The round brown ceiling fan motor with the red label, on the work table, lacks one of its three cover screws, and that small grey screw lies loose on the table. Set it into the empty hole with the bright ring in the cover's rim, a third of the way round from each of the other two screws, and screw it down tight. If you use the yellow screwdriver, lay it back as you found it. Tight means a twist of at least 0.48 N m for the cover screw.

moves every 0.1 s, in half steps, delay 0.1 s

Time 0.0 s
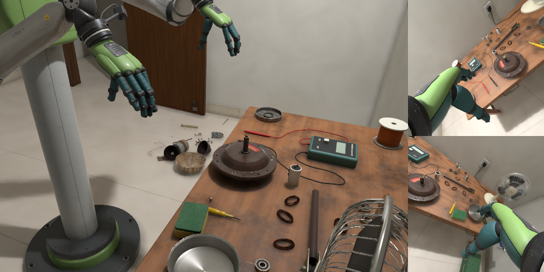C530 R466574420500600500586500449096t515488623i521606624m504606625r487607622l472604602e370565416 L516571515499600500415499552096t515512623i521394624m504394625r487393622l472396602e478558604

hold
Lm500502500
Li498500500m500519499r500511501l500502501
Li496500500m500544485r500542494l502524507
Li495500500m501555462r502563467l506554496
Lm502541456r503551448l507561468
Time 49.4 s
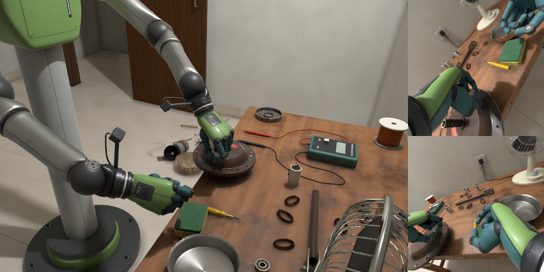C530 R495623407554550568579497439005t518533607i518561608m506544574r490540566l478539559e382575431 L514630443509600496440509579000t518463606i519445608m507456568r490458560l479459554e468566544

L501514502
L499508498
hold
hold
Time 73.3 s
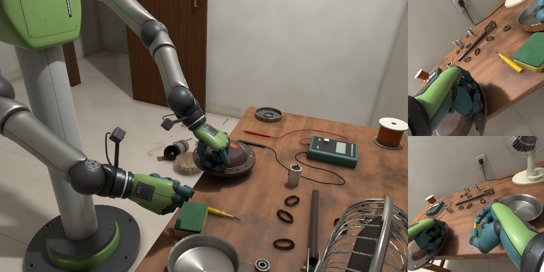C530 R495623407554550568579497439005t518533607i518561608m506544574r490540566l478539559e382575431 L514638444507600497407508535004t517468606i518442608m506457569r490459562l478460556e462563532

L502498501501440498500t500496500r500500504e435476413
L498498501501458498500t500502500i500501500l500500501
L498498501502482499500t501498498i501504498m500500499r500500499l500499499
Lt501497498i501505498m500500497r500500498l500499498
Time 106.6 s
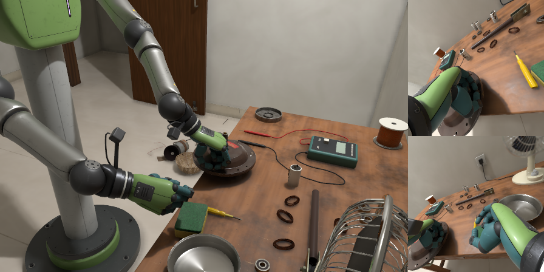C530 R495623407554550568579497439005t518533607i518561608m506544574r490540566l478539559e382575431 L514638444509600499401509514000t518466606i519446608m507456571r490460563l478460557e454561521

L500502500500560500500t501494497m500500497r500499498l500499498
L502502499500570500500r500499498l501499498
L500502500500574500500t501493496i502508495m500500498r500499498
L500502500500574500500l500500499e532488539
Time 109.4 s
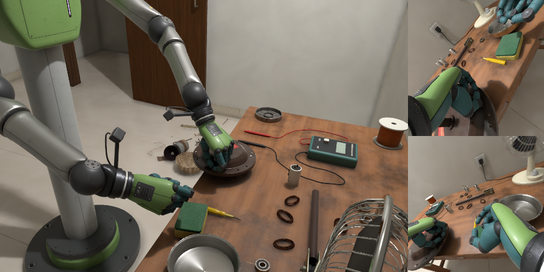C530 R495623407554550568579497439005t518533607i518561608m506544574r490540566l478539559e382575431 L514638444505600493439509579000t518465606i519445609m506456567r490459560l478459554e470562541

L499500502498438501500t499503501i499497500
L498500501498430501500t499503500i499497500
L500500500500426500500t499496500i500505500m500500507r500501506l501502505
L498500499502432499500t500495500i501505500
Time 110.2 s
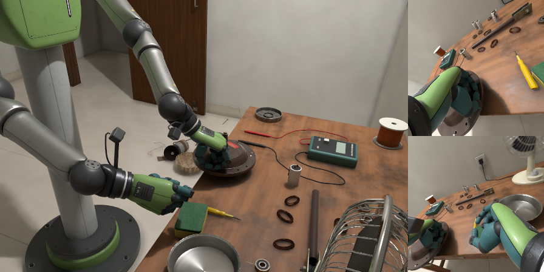C530 R495623407554550568579497439005t518533607i518561608m506544574r490540566l478539559e382575431 L514638444508600499401508506000t517466606i519446608m506456574r490460566l479461559e452560519

Lt501496498
L499500498500514500500i501505498m500500497r500500497l500500498
L501500498500536500500t501495498i501506497m500500497l500500498e553518562
L502502499500546500500m500500497r500499498l500500498e558516569
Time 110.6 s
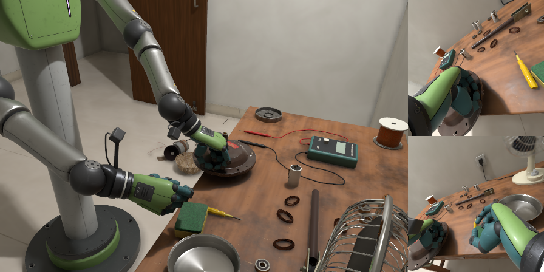C530 R495623407554550568579497439005t518533607i518561608m506544574r490540566l478539559e382575431 L514638444508600499401509512000t518465606i520446608m506456570r490460563l479460557e454561521

L500502500500558500500t501494497i501507496m500500497r500499498l500499498e554512570
L500502500500568500500e549506567
L499502498500574500500t501493496i501508495m500500498r499499498l500499498
L499502498500574500500
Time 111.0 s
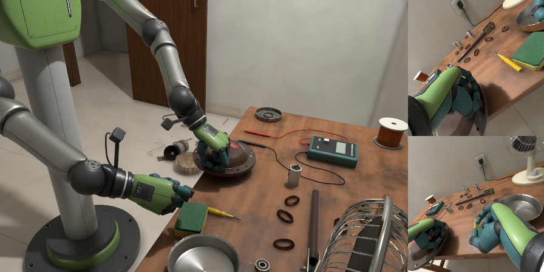C530 R495623407554550568579497439005t518533607i518561608m506544574r490540566l478539559e382575431 L514638444507600495417509554000t518465606i520446608m506456567r490459560l478460555e465563536

L499500498500560500500t500496498i499505497r500500499
L500500500500532500500t500499500i499501500m500500501r501501501l500500501
L498500501500498500500t500501500i500499500
L499502502500462500500t500502500i500498500r500500501
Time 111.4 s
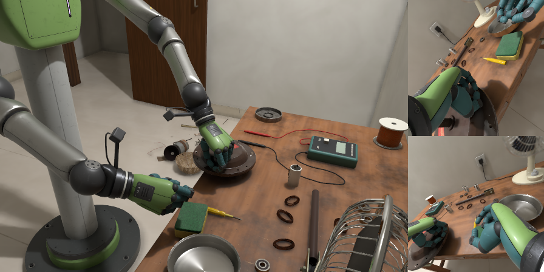C530 R495623407554550568579497439005t518533607i518561608m506544574r490540566l478539559e382575431 L514638443505600493439508579000t518465606i520446609m506456567r490459560l478459554e470562541

L499502502498438501500t500503500i500497500
L500500500498428501500t500504500i500497500e469504457
L501500502500426500500t500505501i500492500m500500502r500500502l500500501
L500498500501430498500t499502500i498494499m500500505r500501503l500500502
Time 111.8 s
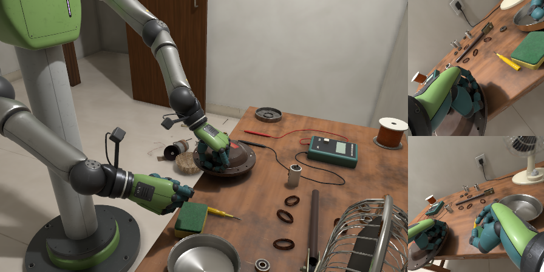C530 R495623407554550568579497439005t518533607i518561608m506544574r490540566l478539559e382575431 L514638444507600495411508545005t518469606i520442608m506456567r490459561l478459555e466564537

L498500499501438498500t499500500m500500505r500502503
L498498499500454500500m500500504r500501503l500500502
L498498501500478500500r500500503l501501503
Lm500500502l501502503
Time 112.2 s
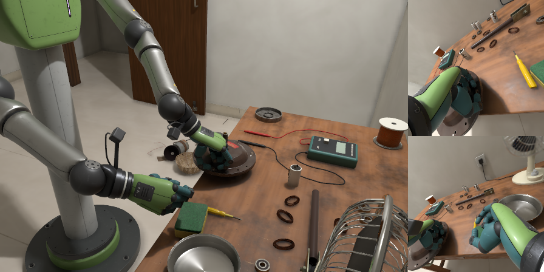C530 R495623407554550568579497439005t518533607i518561608m506544574r490540566l478539559e382575431 L514638444508600498401508507008t517469606i518437608m506456573r490460565l478460558e453560520

hold
L500500500502500499500
L500500500
hold
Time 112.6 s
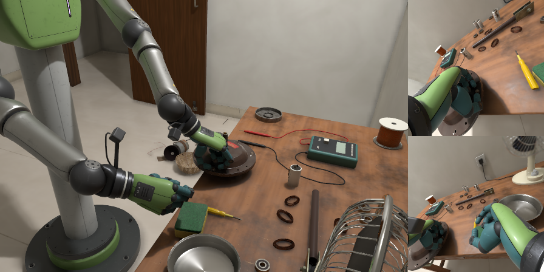C530 R495623407554550568579497439005t518533607i518561608m506544574r490540566l478539559e382575431 L514638444509600499401509506008t517469606i518437608m506456574r490460566l479461560e453560520

hold
L499500498500498500500t500495500i500505500
L499498498
L499498498500496500500i500505500
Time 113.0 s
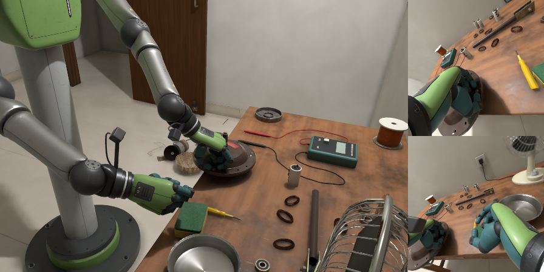C530 R495623407554550568579497439005t518533607i518561608m506544574r490540566l478539559e382575431 L514638444509600499401509506005t517467606i518439608m506456574r490460566l479461560e452560518

L502500501500500500500i500505500
L500500500500518500500t500503500i501505500
L502500501500538500500t500504500i500505500
L502500501500548500500i501505500
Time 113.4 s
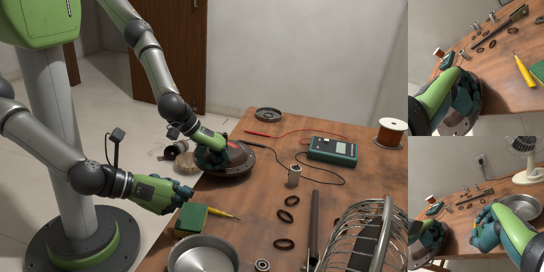C530 R495623407554550568579497439005t518533607i518561608m506544574r490540566l478539559e382575431 L514638444509600499401509514001t517466606i519445608m506456574r490460566l479461560e454561521

L499500498500558500500t500497499i500502499r500500499e554510570
L500500500500570500500t501492497i501504496m500500497r500500497l500499498e551502568
L500502500498574501500t501489496i502508494l501500497e542496557
L499500498499572502500t501490496i502509494l501500498
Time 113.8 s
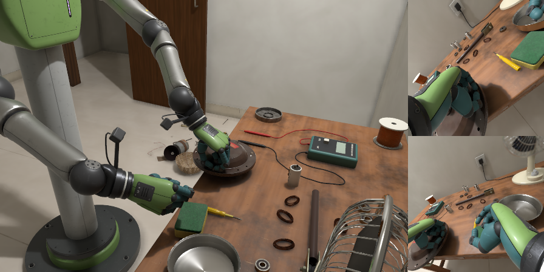C530 R495623407554550568579497439005t518533607i518561608m506544574r490540566l478539559e382575431 L514638444507600496419509557000t518465605i519445608m506456573r490460564l479461558e465563536

L499500498498552501500t500496498i500505497m500500501l501500500
L500500500498526501500t501501500i499501500m500500502r500500502l500500502
L500500500500490500500t501502501i500499500
L501500502500456500500t500504502i500498500
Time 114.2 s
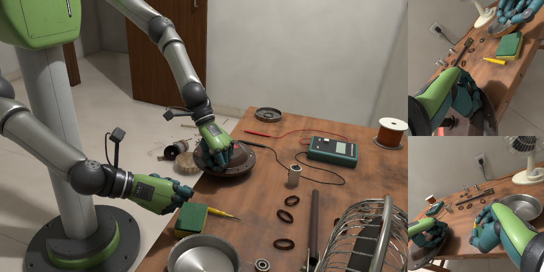C530 R495623407554550568579497439005t518533607i518561608m506544574r490540566l478539559e382575431 L514638443505600493439509579000t518465606i519445608m506457573r490460564l479461558e470562541

L498500501500436500500t499504501i499497500
L500500500500428500500t500505500i499494500
L500500500500428500500t500494499i501505499m500500501r500500501
L498500501499434498500t500495500i501505500
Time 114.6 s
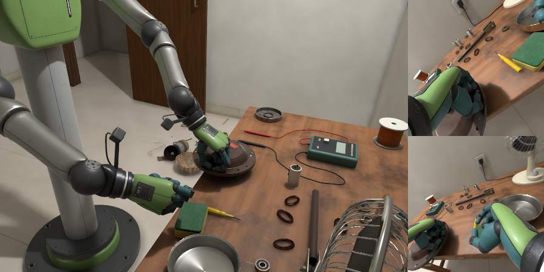C530 R495623407554550568579497439005t518533607i518561608m506544574r490540566l478539559e382575431 L514638444507600496410508542006t517470607i518441608m506456573r490460565l479461559e465564536

L498500501499438498500
L498500501502456499500i499500500
L498502501502478499500t501499498i500504498m500500499r500500499
Lt501498498i501505497m500500498r500500498l500500498
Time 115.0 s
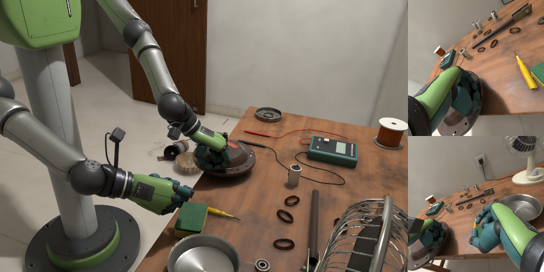C530 R495623407554550568579497439005t518533607i518561608m506544574r490540566l478539559e382575431 L514638444509600499401509505000t517465607i519445609m506456574r491460566l479461559e451560518

Lt501497498i502507497m500500497r500500497
L500500500500512500500t500495498i501507496m500500497r500500497l500500497
L500500500500532500500i501507496m500500497r500500497e553518560
L500500500500544500500t500494497i501508495m500500497l500499498e558514569
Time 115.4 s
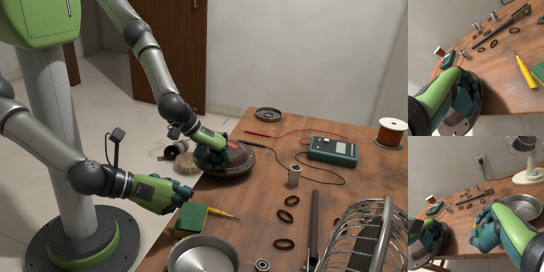C530 R495623407554550568579497439005t518533607i518561608m506544574r490540566l478539559e382575431 L514638444509600498401509511000t518465606i519446609m506456571r491460563l479461556e453561520

L500500500500556500500t501493497m500500497r499499498l500499498e556508569
L500500500500568500500i501509494m500500497r499499498e551504566
L502500499500574500500t501492496i502510494l500499498e544498558
L500500500500574500500m500499498r500499498e534492544
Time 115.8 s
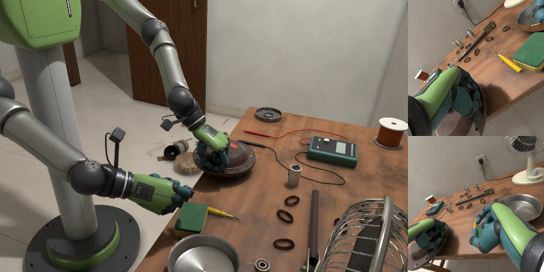C530 R495623407554550568579497439005t518533607i518561608m506544574r490540566l478539559e382575431 L514638444507600495416509554000t518465606i519446609m506456567r490459560l478460554e465563535

L500500500500560500500t500495497i501506496m500500499
L500500500500536500500t500499499i500501499m500500501r500500501l500501501
L501500502500502500500t500501500i500499500
L501500502498466501500t500502500i500498500
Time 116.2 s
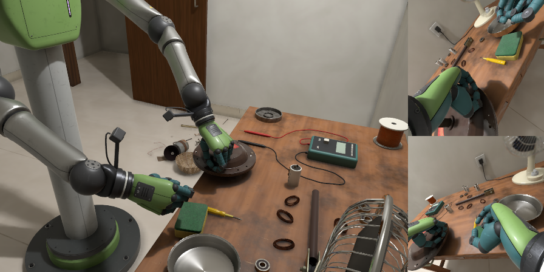C530 R495623407554550568579497439005t518533607i518561608m506544574r490540566l478539559e382575431 L514638443505600493440508579000t518465606i519445609m507456566r490459560l478460554e470561541

L501500502498440501500t500503500i500498500
L500500500500428500500t500504500i499497500
L500500500500424500500t499497500i500504499m500500507r500501506l501501505
L498498501499432498500i501506499
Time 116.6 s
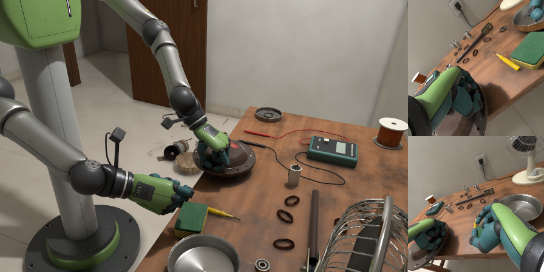C530 R495623407554550568579497439005t518533607i518561608m506544574r490540566l478539559e382575431 L514638444507600496411508546004t518468606i518443609m507456567r490459561l478460555e466563536

L498500501501438498500t500496500
L498500501502452499500t500497500i500501499
L498500501502472499500t501497498i501503497
L498502501t501494496i501508495m500500497r500500497l500499498
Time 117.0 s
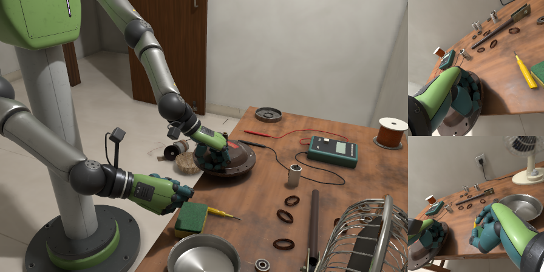C530 R495623407554550568579497439005t518533607i518561608m506544574r490540566l478539559e382575431 L514638444509600499401509507000t517465607i519446609m507456574r490460566l479461559e454561521

L500500500500498500500t502490494i503512493l501500497
L499500498500508500500m500500497r500500497l501500497
L499500498500526500500m500500497r500500497l501499498
L499500498500542500500t501489494m500500497r500500497l501500498e557516567
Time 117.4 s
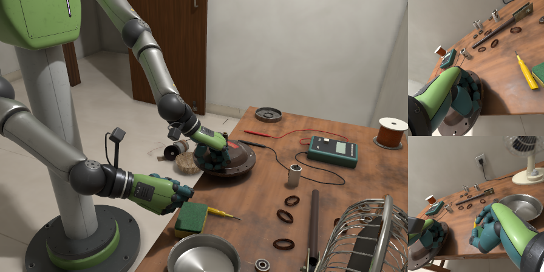C530 R495623407554550568579497439005t518533607i518561608m506544574r490540566l478539559e382575431 L514638444509600499401509513000t517465606i519446609m507456570r490460562l479461556e455562523

L499500498500552500500m500500497r500500497l500500498e555508567
L499500498500564500500m500500497r500500497l500500498e551506566
L499500498500572500500e545502562
L499500498500572500500m500500497r500499497l500499498
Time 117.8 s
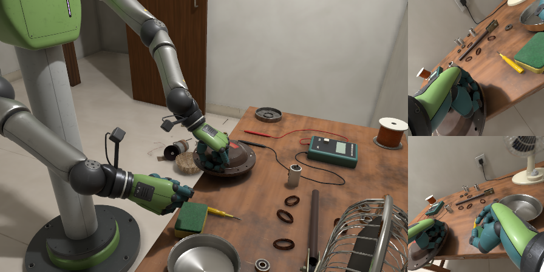C530 R495623407554550568579497439005t518533607i518561608m506544574r490540566l478539559e382575431 L514638444508600495418509557000t517465606i519446609m507456567r490460559l479460554e467563537

L499500498501566502500t501492496i502509495r500499499
L500500500500542500500t501497499i501503499m500500501r500500501l501500500
L500500500498510501500t500501500i500499500l500501501
L498502501501476502500t499502500
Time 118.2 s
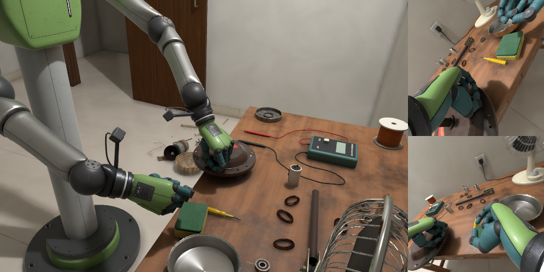C530 R495623407554550568579497439005t518533607i518561608m506544574r490540566l478539559e382575431 L514638443506600493440509579000t518465606i519446609m507456566r490460559l479460553e470562541

L501502502500446500500t499503500i499498500
L501500502499430498500t500503500i499497500
L501500502500426500500i500499499m499501507r500500505l501500505e463500446
L500500500500430500500t500495500i500502499m499501508r500500507l501500506
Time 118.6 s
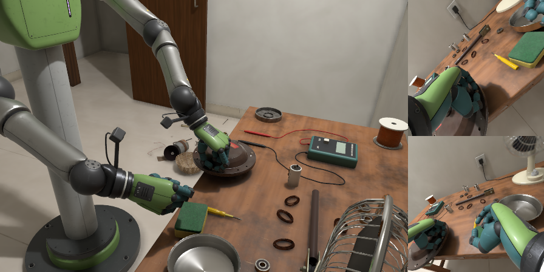C530 R495623407554550568579497439005t518533607i518561608m506544574r490540566l478539559e382575431 L514638444507600495414508550003t517468606i518443609m507456567r490460560l478461553e466564537

L500498500499434498500t500495500i500501499l500500505
L499500502502444499500
L501498502502464499500t500501499i500501499
L501498502t501499498i501504498m500499499r500500499
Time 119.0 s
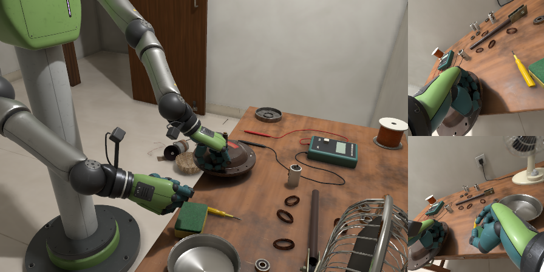C530 R495623407554550568579497439005t518533607i518561608m506544574r490540566l478539559e382575431 L514638444508600499401508508000t517464606i519444608m506457574r490460566l479461559e455561522

L501500502501494498500t501498498i501505498m500500497r500500497l500500498
L500500500502500499500t501496499i501505498m500500497
L501500498500520500500t501495498i501506497m500500497r500500497l501500497
L502500499500540500500t501494498i501507497m500500497r500500497
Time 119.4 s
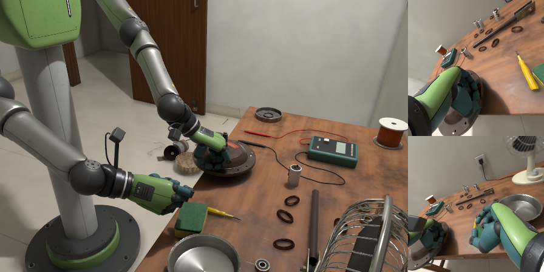C530 R495623407554550568579497439005t518533607i518561608m506544574r490540566l478539559e382575431 L514638444509600500401509507000t517465606i519445608m506457572r490460564l478461558e451559518

L501500502500550500500t501493497i501507496m500500497l501499498
L502500499500560500500t500492496i501508495m500500497r500499498l500499498e554508572
L502500499500570500500t500491496i502509495m500500497r500499498l500499498e550500565
L502500499500572500500r500499498l500500498e540496553
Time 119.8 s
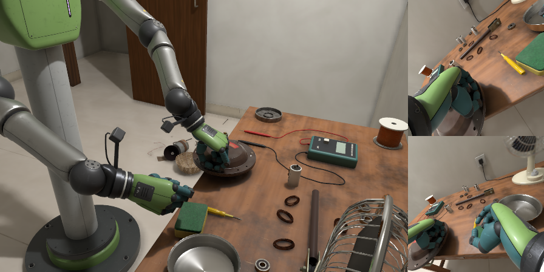C530 R495623407554550568579497439005t518533607i518561608m506544574r490540566l478539559e382575431 L514638444508600496415509553000t518465606i519445608m506457567r490459560l479460555e466563536

L500500500500572500500m500500498l500500498e530490537
L500500500498550501500t500496498i500504498m500499500l500500499
L500500500498522501500t500501500i499500500m500500501r500500501l500500501
L500502500501486502500t500502500i499499500
